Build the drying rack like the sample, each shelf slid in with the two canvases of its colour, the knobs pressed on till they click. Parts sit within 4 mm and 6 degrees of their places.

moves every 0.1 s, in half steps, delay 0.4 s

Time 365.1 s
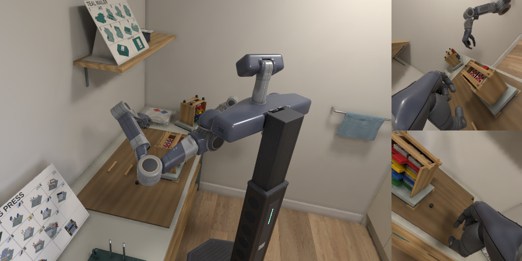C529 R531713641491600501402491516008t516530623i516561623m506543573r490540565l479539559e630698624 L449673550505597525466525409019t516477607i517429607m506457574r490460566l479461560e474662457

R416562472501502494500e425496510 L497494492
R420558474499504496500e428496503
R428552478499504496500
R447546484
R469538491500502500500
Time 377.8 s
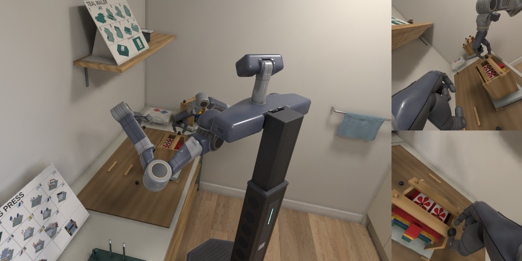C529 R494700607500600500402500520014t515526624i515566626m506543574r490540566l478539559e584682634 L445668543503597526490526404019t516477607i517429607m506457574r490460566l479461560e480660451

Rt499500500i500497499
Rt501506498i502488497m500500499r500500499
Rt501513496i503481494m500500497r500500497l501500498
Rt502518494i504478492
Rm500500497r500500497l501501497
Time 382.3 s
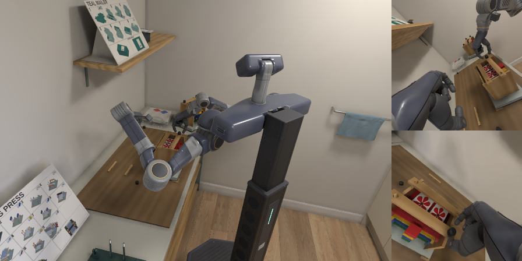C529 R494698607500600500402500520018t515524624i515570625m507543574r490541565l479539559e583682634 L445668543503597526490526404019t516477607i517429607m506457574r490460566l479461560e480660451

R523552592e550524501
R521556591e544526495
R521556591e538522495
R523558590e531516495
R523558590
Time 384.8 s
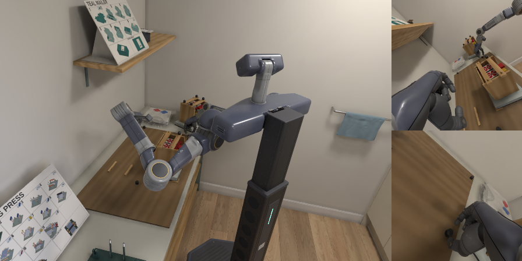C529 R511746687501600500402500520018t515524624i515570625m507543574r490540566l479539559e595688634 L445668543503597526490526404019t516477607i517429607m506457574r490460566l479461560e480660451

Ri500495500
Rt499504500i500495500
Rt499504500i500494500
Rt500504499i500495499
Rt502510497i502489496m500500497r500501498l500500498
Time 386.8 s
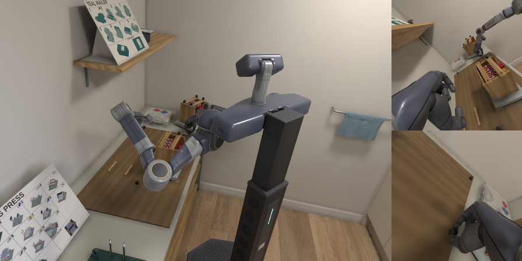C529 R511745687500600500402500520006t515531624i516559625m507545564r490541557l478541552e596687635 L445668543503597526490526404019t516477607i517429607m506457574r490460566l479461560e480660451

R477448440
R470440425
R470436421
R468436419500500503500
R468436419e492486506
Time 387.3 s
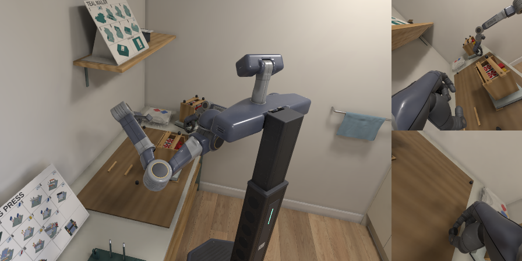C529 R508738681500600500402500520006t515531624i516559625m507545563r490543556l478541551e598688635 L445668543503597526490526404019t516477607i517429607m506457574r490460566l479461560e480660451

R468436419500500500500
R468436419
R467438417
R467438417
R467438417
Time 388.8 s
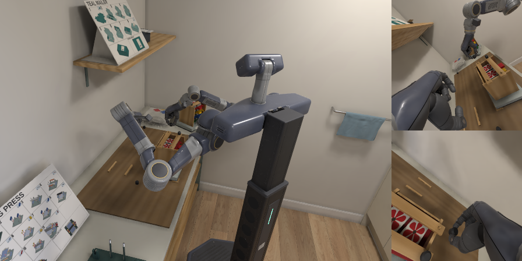C529 R480692613499600502402499520006t515531624i516559625m507545563r489543556l478541551e574672633 L445668543503597526490526404019t516477607i517429607m506457574r490460566l479461560e480660451

R503498500
hold
R502506499
R503518500502500499500
R503524500
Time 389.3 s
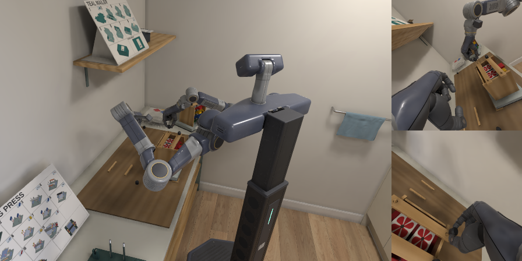C529 R478694610499600501402499520006t515531624i516559625m507545563r489543556l478541551e572673632 L445668543503597526490526404019t516477607i517429607m506457574r490460566l479461560e480660451

R503520500
R504516499
R504512499501500502500
R503508500
R503504500t503520493i503483494
R503502500
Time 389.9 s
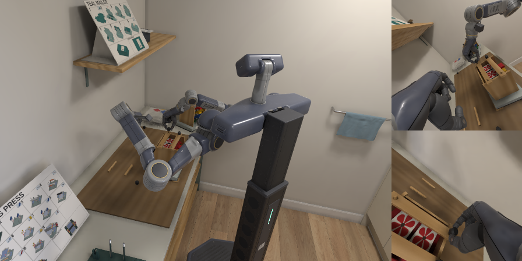C529 R478698610500600502402499520006t515531624i516559625m507545563r489543556l478541551e573676631 L445668543503597526490526404019t516477607i517429607m506457574r490460566l479461560e480660451

hold
hold
Rt501514496i502486496
Rt500505499i500495499
Rt500499500i500501500
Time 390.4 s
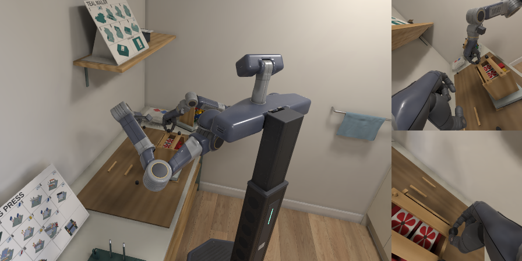C529 R478700610499600502402499520006t516532624i516560625m507545563r489543556l478541551e573677631 L445668543503597526490526404019t516477607i517429607m506457574r490460566l479461560e480660451

Rt500498500i500502500
Rt500497500i500503500
Rt500496500i500504500
Rt500494500i500507499m500499505r500498504l500500503
Rt500496500m500499504r500499503l500499503
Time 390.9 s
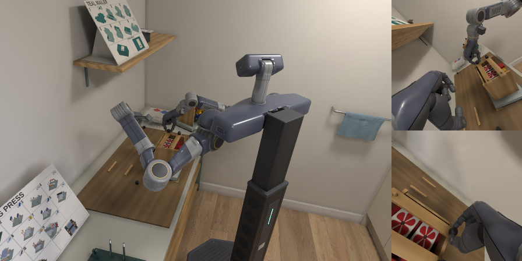C529 R478700610499600502402499520007t516531624i515561626m507545563r489543556l478541551e573677631 L445668543503597526490526404019t516477607i517429607m506457574r490460566l479461560e480660451

Rm500498508r500498507l501498506
Rm499500506r500499504l501499503
Rm499500506r500500504l500500503
R504488499497500500500m500500502r500500502l500500502
R506478501494500499500t499500500m500500502r500500502
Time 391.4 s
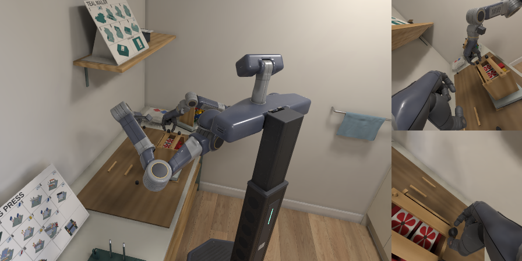C529 R478700610499600502402499520017t516524624i515568625m507544566r490542559l478541553e573677631 L445668543503597526490526404019t516477607i517429607m506457574r490460566l479461560e480660451

R510470500r500500502l501500501
R516470498l501500501
R524480495r500499501
R525492494l500499501e513498508
R522502496
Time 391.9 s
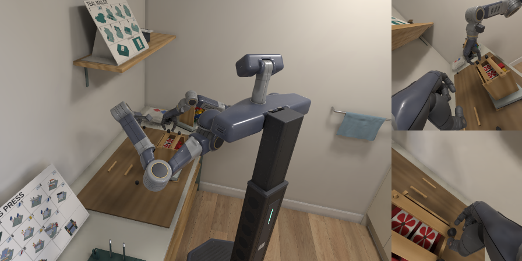C529 R478698610500600500402500520018t515524624i516570625m506543573r490541564l478540558e573676631 L445668543503597526490526404019t516477607i517429607m506457574r490460566l479461560e480660451

R513506498
R507508500
R504510499
R503514500
R503516500
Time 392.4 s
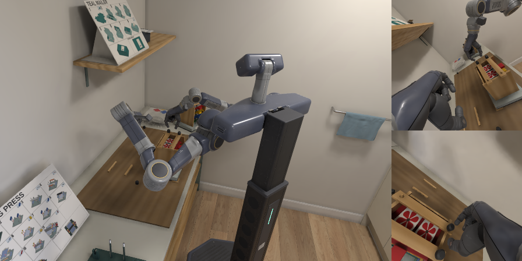C529 R483694609499600500402499520018t515524624i516570625m506543574r490540566l478539560e575675633 L445668543503597526490526404019t516477607i517429607m506457574r490460566l479461560e480660451

R503518500
R506524501i499500501
R507532503
R507536503
R507538503
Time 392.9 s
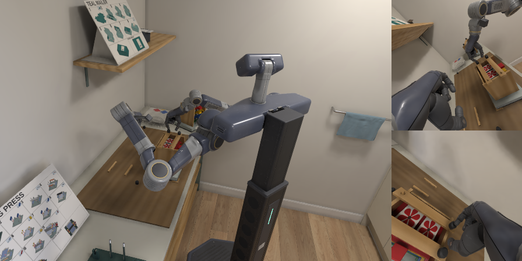C529 R483697609498600500402498520017t515524624i516569625m506543574r490540566l478539560e577677633 L446668542503597526490526404019t516477607i517429607m506457574r490460566l479461560e480660451

hold
hold
R507542503i499502502
R507546503i499503502
R510548503
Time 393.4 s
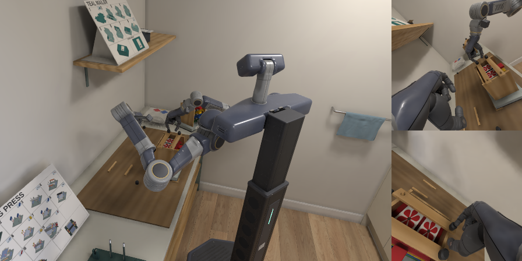C529 R483697609495600500402495520017t515524624i515568625m506543574r490540566l478539560e578679632 L446668542503597526490526404019t516477607i517429607m506457574r490460566l479461560e480660451

R510546503i500505502
R508534501i500506502
R508520501i500506502
R506510501
R504500499e490484503
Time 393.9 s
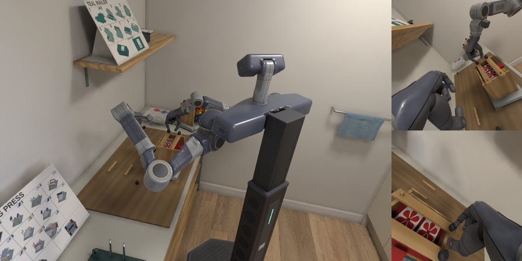C529 R483697609494600501402494520016t515524624i515566625m506543574r490540566l478539560e578679632 L446668542503597526490526404019t516477607i517429607m506457574r490460566l479461560e480660451

R506492498i499505501
R504488499
R502484499i499500500
R497486500i500497499
R487492502i500496499
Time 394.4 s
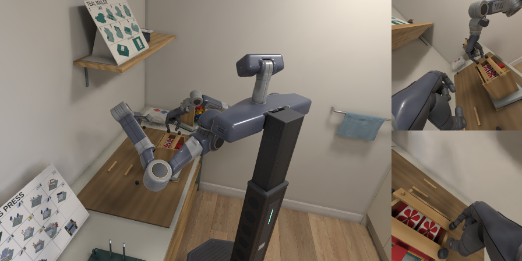C529 R483697609498600500402498520018t515524624i515570626m506543574r490540566l478539560e577677633 L445668543503597526490526404019t516477607i517429607m506457574r490460566l479461560e480660451

R481500504
R481514504
R487524502
R494526502
R500522500t500504500i500494499
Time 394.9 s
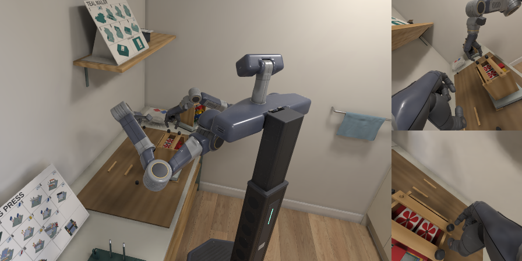C529 R482694609500600500402500520018t515524624i515570626m506543574r490540566l478539560e574674633 L446668543503597526490526404019t516477607i517429607m506457574r490460566l479461560e480660451

R504514499i500493499
R504508499t500504500
Rt500504500i500496500
Rt500504500i500496500
Rt500504500
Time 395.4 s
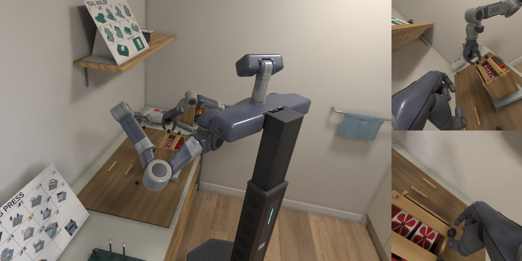C529 R478700610500600500402500520016t515525624i515568626m506543574r490540566l478539560e573676631 L445668543503597526490526404019t516477607i517429607m506457574r490460566l479461560e480660451

Rt500501500i500499500
Rt501507498i501493498m500500499r500500499l501500499
Rt501514495i502486495m500500497r500500497l501501497
Rt502518494i503482493
Rm500500497r500500497l501501497
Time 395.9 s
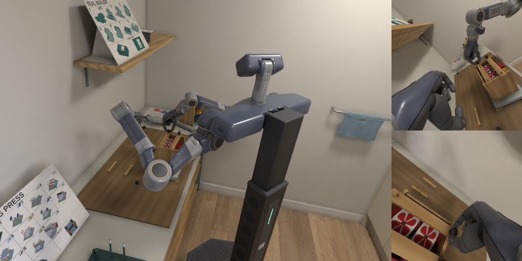C529 R478701610500600500402500520008t515530625i515562625m506543574r490540566l478539560e574677631 L445668543503597526490526404019t516477607i517429607m506457574r490460566l479461560e480660451

Rm500500497r500500497
Rm500500497l500500498
Rm500500497r500500497l500500498
hold
Rm500500497r500501497l500501498
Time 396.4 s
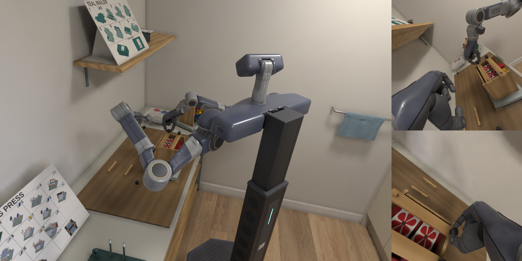C529 R478701610500600500402500520005t515532624i516560625m506544571r490540562l479540556e574677631 L445668543503597526490526404019t516477607i517429607m506457574r490460566l479461560e480660451

R503496500
R503492500m500500497r500501498l500501498
hold
hold
Rm500501498r500501499l500501499
hold
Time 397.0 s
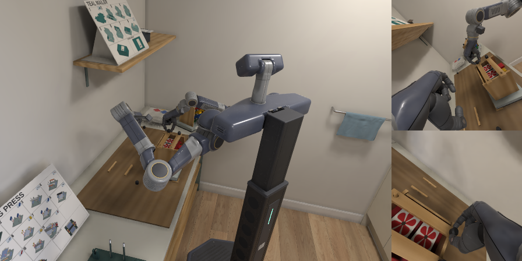C529 R478700610500600500402500520005t515532624i516560625m506544565r490541558l478541552e573677631 L445668543503597526490526404019t516477607i517429607m506457574r490460566l479461560e480660451

hold
R504496499
R504492499r500501499
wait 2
R502498499
hold
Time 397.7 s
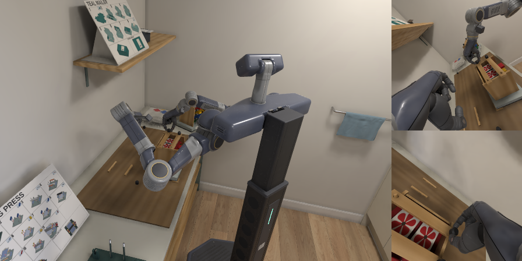C529 R478699610500600500402500520006t515532624i516560625m507545562r490542556l478542551e573676631 L445668543503597526490526404019t516477607i517429607m506457574r490460566l479461560e480660451

hold
R503488500
R503478500
R504472499
R504474499e494480505
R503482498
hold
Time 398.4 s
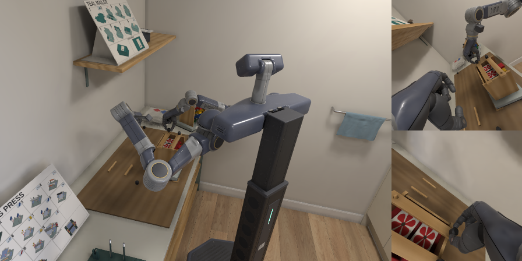C529 R478697610500600500402500520006t515532624i516560625m507545562r490543555l478542551e573675631 L445668543503597526490526404019t516477607i517429607m506457574r490460566l479461560e480660451

hold
hold
R503490500
R503480500
R504476499
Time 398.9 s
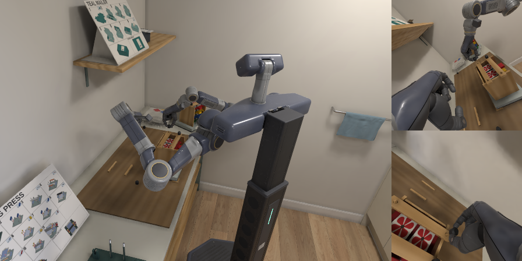C529 R478693610500600500402500520006t515532624i516560625m507545562r490543555l478542551e572672632 L445668543503597526490526404019t516477607i517429607m506457574r490460566l479461560e480660451

R504476499
hold
R502494499
hold
hold
hold
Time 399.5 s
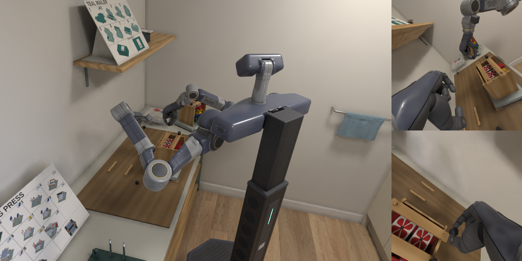C529 R478689610500600500402500520006t515532624i516560625m507545562r490543555l478542551e571670632 L445668543503597526490526404019t516477607i517429607m506457574r490460566l479461560e480660451

B501497505
B502492513
B503485523
B504480532
B505474541
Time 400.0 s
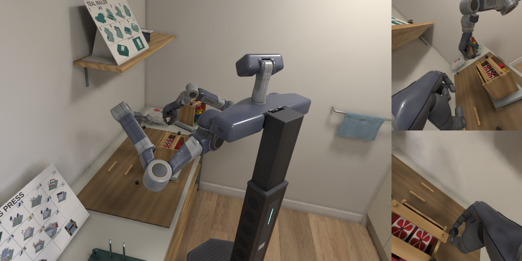C529 R478688610500600500402500520006t515532624i516560625m507545562r490543555l478542551e570670632 L445668543503597526490526404019t516477607i517429607m506457574r490460566l479461560e480660451

B506470549
B508465557
B509462563
B510458569
B511455573
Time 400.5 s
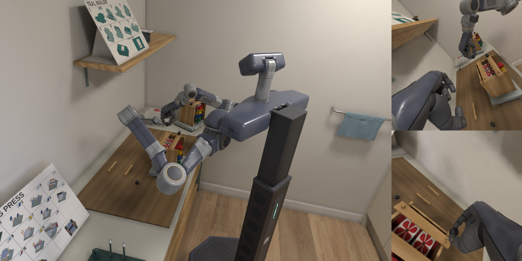C529 R476688605500600500400500509006t515532624i516560625m507545562r490543555l478542551e566670637 L451668535500597526501526403019t516477607i517429607m506457574r490460566l479461560e493660448

B512453577
B512452579
B513451580
B513451580
B512452579
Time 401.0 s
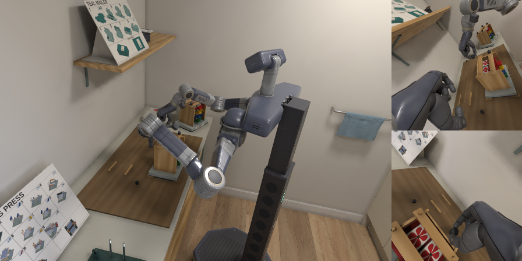C529 R471688595500600500401500483006t515532624i516560625m507545562r490543555l478542551e551670648 L465668520494597525525526407019t516477607i517429607m506457574r490460566l479461560e527660447

B511454577
B511456574
B511458569
B509461563
B508465557
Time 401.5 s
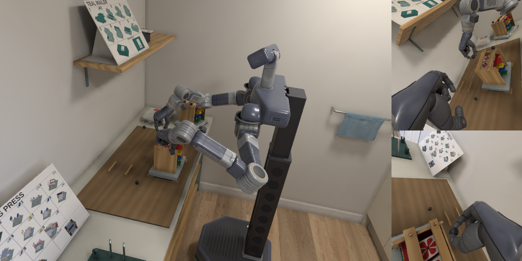C529 R470688581500600500411500454006t515532624i516560625m507545562r490543555l478542551e530670656 L486668509486597522552526419019t516477607i517429607m506457574r490460566l479461560e567660457

B507470550
B506474542
B504480533
B503485524
B501491514
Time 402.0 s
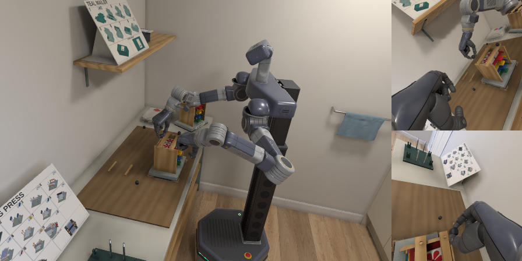C529 R471688571500600500425500434006t515532624i516560625m507545562r490543555l478542551e511670657 L505668504481597518570526434019t516477607i517429607m506457574r490460566l479461560e597660474

hold
hold
hold
hold
hold
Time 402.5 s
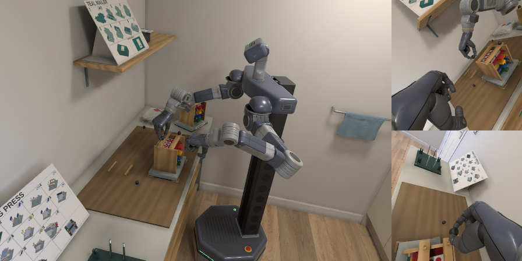C529 R473688567500600500432500427006t515532624i516560625m507545562r490543555l478542551e502670656 L513668504480597516576526441019t516477607i517429607m506457574r490460566l479461560e609660485

hold
hold
hold
hold
R501502504500508500500
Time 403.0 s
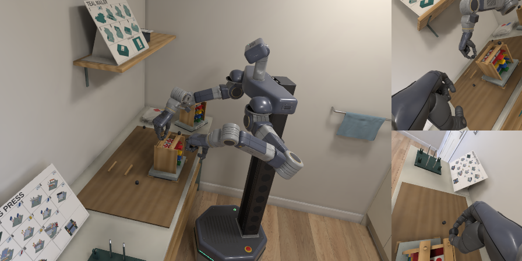C529 R473688566500600500431500427006t515532624i516560625m507545562r490543555l478542551e502670656 L513668503480597516576526441019t516477607i517429607m506457574r490460566l479461560e609660485

R498504511500516500500
R498508514500524500500
R496512518500532500500
R496514518500536500500
R496512518500536500500
R497512517500534500500
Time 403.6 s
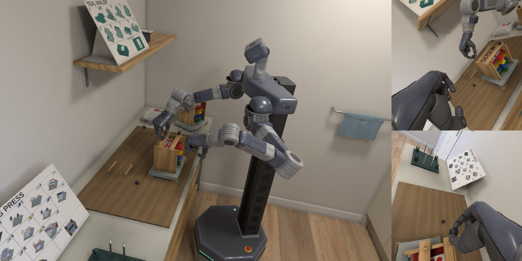C529 R473689567500600500427500431006t515532624i516560625m507545562r490543555l478542551e502670657 L513668503480597516576526441019t516477607i517429607m506457574r490460566l479461560e609660485

R496510515500530500500
R498508511500522500500
R500504510502514499500e498494497
hold
R501498504501502502500
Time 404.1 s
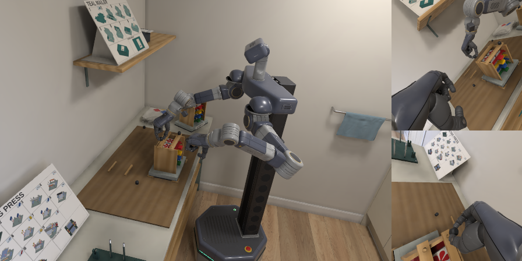C529 R471693572500600499408500460006t515532624i516560625m507545562r490543555l478542551e503672655 L513668503480597516576526441019t516477607i517429607m506457574r490460566l479461560e609660485

hold
hold
R503512500
R502524499
R501524502
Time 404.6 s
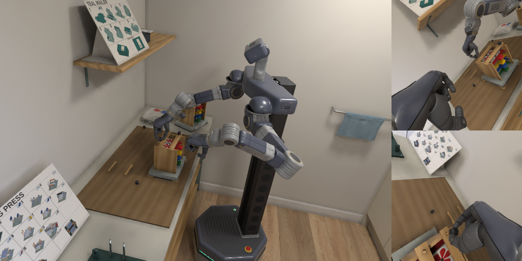C529 R470694573500600500405500469006t515532624i516560625m507545562r490543555l478542551e503672654 L513668503480597516576526441019t516477607i517429607m506457574r490460566l479461560e609660485

R501516502
R502512503
R502510503 L502498503
R502508503
R501504502
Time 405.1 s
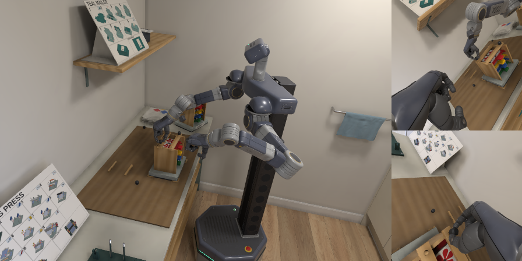C529 R470698573500600500405500469006t515532624i516560625m507545562r490543555l478542551e504674655 L513668503480597516576526441019t516477607i517429607m506457574r490460566l479461560e609660485

R501502502
hold
hold
hold
Rt501509498i501492498
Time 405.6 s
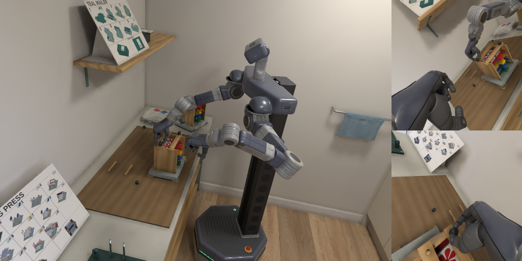C529 R470701573500600500405500469006t515532624i516560625m507545562r490543555l478542551e504676655 L513668503480597516576526441019t516477607i517429607m506457574r490460566l479461560e609660485

Rt500499500i500499500
Rt500498500i500501500
Rt500497500i500502500
Rt500497500i500504500
Rt500496500i500506500m500500502r500499502l500499501
Rm500499507r500498506l501497503
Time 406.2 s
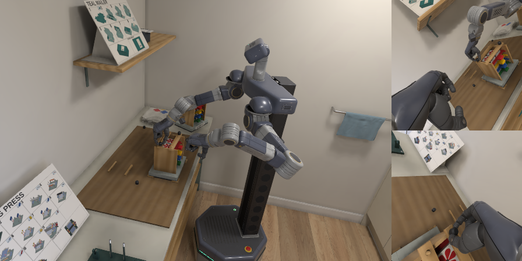C529 R470701573500600500405500469009t515530624i515561625m507545562r490543555l478542551e504676655 L513668503480597516576526441019t516477607i517429607m506457574r490460566l479461560e609660485

Ri499504500m500498508r500499504l501498506
Rt500499500m500499507r500499503l501498505
Rt500499500i500501500m500500505r500499505l500500502
R502492503m500500502l500500502
R502482503m500500502r500500504
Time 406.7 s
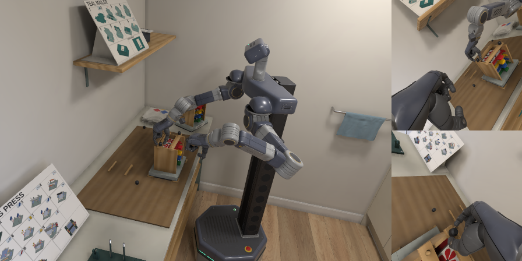C529 R470701573500600500405500469015t515526624i515568625m507544567r490541559l478540553e504676655 L513668503480597516576526441019t516477607i517429607m506457574r490460566l479461560e609660485

R506474505m500501502
R512468506l500500502
R516474508
R523486511l501500501
R523498511e500500510
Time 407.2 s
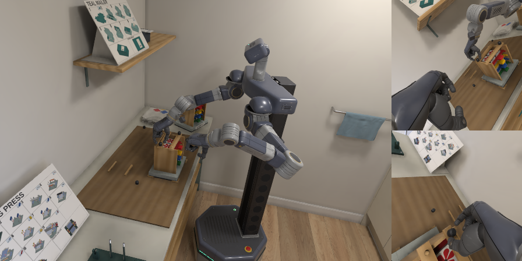C529 R470698573500600500405500469017t515525624i515569625m507543573r490540565l478539558e504675655 L513668503480597516576526441019t516477607i517429607m506457574r490460566l479461560e609660485

R516504508499500498500
R508506504
R504510502
R504512502
R502516503
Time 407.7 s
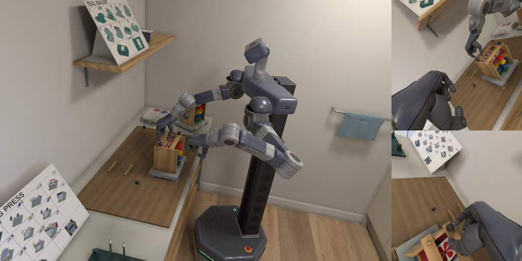C529 R475694574500600500405500469017t515525624i515569625m507544574r490540566l479539559e504673656 L513668503480597516576526441019t516477607i517429607m506457574r490460566l479461560e609660485

R502516503
R502520506
R502528506
R504534505
R504538505
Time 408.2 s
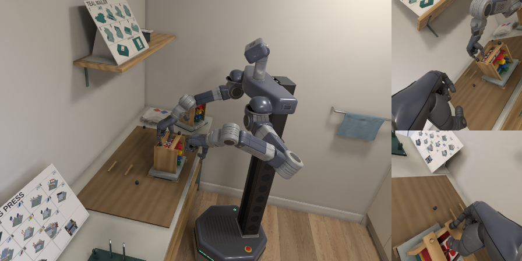C529 R475697575500600499405500469017t515525624i515569625m507544574r490540566l479539559e504675657 L513668503480597516576526441019t516477607i517429607m506457574r490460566l479461560e609660485

Ri499503502
hold
Ri499505503
Ri499506503
R506540505i499507503
